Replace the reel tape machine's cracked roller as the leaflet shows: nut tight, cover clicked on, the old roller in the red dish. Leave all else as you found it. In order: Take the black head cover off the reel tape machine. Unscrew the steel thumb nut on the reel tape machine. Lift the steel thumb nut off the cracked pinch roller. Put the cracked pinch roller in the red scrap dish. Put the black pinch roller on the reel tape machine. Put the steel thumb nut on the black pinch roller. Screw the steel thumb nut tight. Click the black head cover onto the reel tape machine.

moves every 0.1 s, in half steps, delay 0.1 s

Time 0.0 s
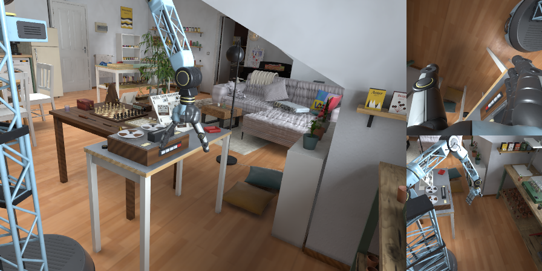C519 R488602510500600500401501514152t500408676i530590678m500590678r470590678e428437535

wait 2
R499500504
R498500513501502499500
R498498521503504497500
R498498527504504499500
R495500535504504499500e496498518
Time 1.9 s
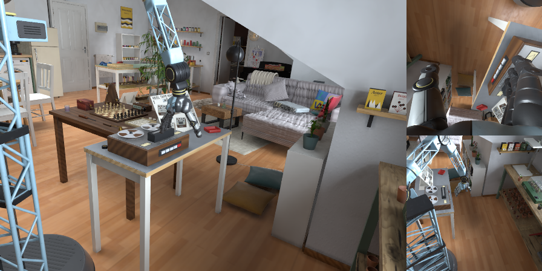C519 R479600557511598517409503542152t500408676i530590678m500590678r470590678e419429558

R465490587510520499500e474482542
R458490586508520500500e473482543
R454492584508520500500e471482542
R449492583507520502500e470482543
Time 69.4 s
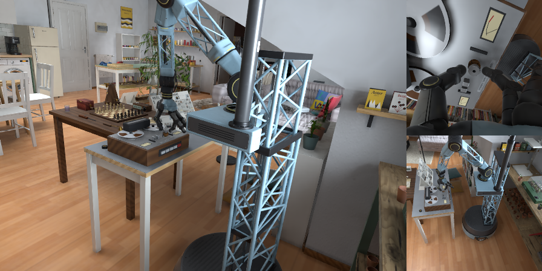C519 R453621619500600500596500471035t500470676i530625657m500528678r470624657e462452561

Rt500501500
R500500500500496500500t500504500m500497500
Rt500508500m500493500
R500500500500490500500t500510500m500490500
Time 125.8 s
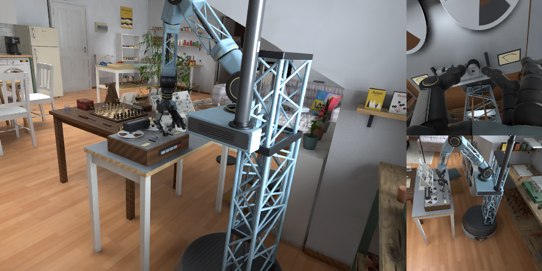C519 R453621619500600501563499578035t500469676i530610668m500527678r470611668e472447573

R500500500497392500500i500513490r500513490
R500500500499392499500i500510492
R500500500500394500500r500504496
R500498500499394501500r500504496
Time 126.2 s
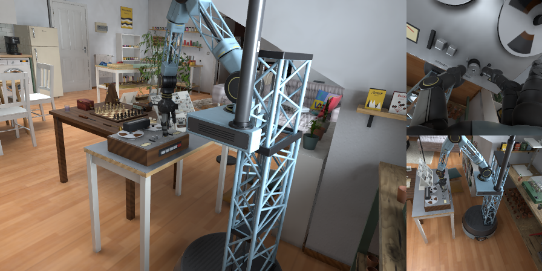C519 R453621619500600501485499599034t500470676i530624658m500528678r470621660e479446582

R501498501499394501500i500501499
R500500500499394501500r500505496
R499500499500394500500
R500500500500394500500
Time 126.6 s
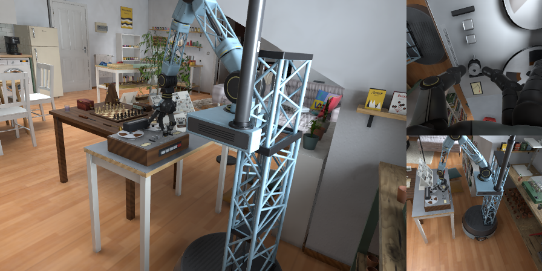C519 R453621619500600501417500556034t500470676i530624657m500528678r470624658e487445589

R501500499499394499500r500501499
R501500501497394500500
R500500500499394501500
R500500500499394501500
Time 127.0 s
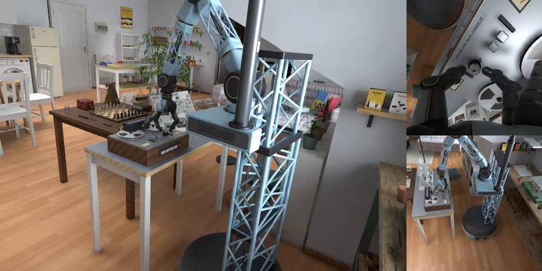C519 R453621619500600500403500477034t500470676i530625657m500528678r470625657e494446598

R500500500500394500500
R500500500500394500500
R501500499499394501500
R500500500499394501500
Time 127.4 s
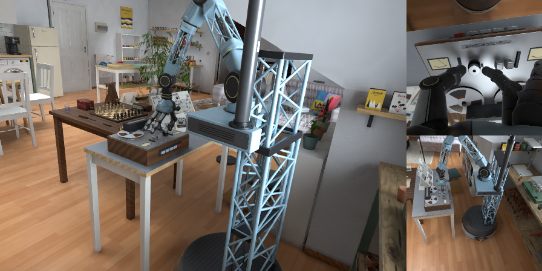C519 R453621619500600500451500413034t500470676i530625657m500528678r470625657e502448606

R501500501500394500500
R500500500500396500500
R500500500499400501500
R500500500499434501500
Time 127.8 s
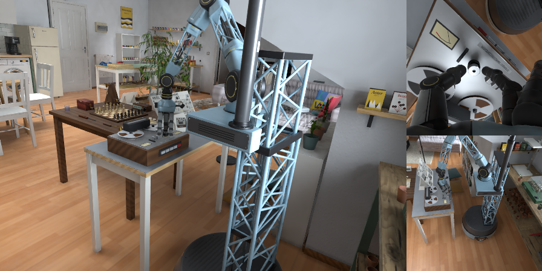C519 R453621619501600500529500404034t500470676i530625657m500528678r470625657e510452615

R500500500500476503500
hold
hold
hold
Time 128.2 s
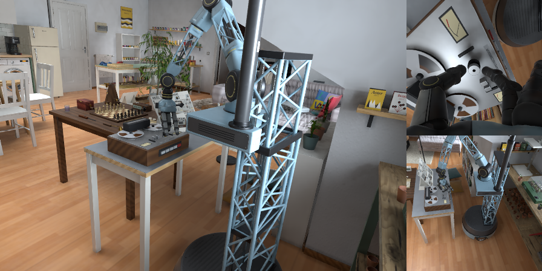C519 R453621619499600500539500408034t500470676i530625657m500528678r470625657e512452616

hold
Rt500502500m500497500
R500500500500502500500t500506500m500494500
R501500501499504499500t500509500m500491500
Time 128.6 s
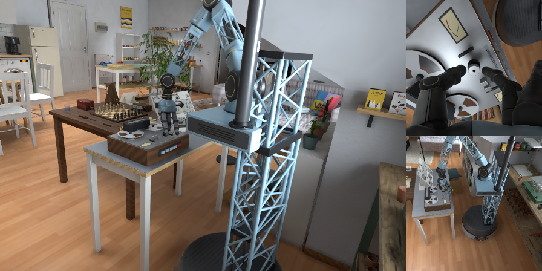C519 R453621619499600500538500408031t500471676i530625657m500526678r470625657e512452616

R500500500499510499500t500501500m500499500
R500500500501546499500t500504499i500498502m500494498r500497502
R500500500501584499500t500507497i500495505m500487495r500494505
R499500499500602500500t500512495i500493506m500479492r500493506
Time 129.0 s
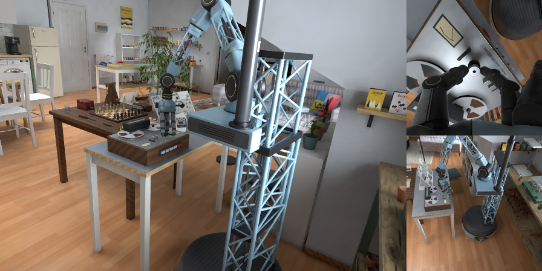C519 R454621619500600500515500401024t500475676i530624658m500522678r470623658e510452615

R501500501500606500500t500512496i500492507m500482493r500492506
R501500501500608500500t500512496i500492506m500481493r500492506
R499498501501608499500i500492506r500492506
R500498503501606499500i500492506r500492505
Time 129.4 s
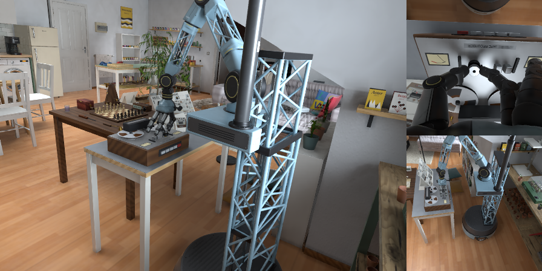C519 R453621619500600500430500429021t500477675i530614666m500521677r470613666e499447603

R501500501500606500500i500492505r500492505
R501500501500608500500r500492505
R500500503499608499500i500497502r500492505
R501500501500608497500i500496502r500492505
